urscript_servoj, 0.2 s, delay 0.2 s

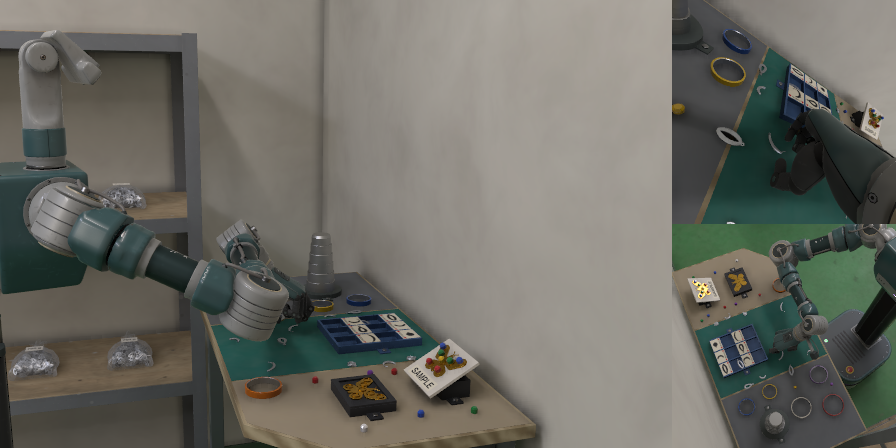R joints 61 33 -76 114 30 -104 95, 521 -63 14, 0 0 -100, 90 -44 0, 17, tips 17 24 107, 17 69 108, 6 44 74, -10 40 66, -21 39 60. Torso joints 662. Base. Camera -127 -1411 573, 48 85 -22, 87 -49 1
servoj([1.0723, 0.5715, -1.3177, 1.9810, 0.5202, -1.8080, 1.6658])
rq_move(209)
set_thumb([0.017, 0.024, 0.107])
set_index([0.017, 0.069, 0.108])
set_middle([0.006, 0.044, 0.074])
set_ring([-0.010, 0.040, 0.066])
set_little([-0.021, 0.039, 0.060])
set_torso([0.662])
set_base([0.000, 0.000, 0.0000])

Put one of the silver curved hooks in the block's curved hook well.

servoj([1.0554, 0.5759, -1.3315, 1.9551, 0.4988, -1.7697, 1.6488])
rq_move(230)
set_thumb([0.018, 0.029, 0.107])
set_index([0.018, 0.064, 0.108])
set_middle([0.006, 0.044, 0.073])
set_base([0.000, 0.000, 0.0004])
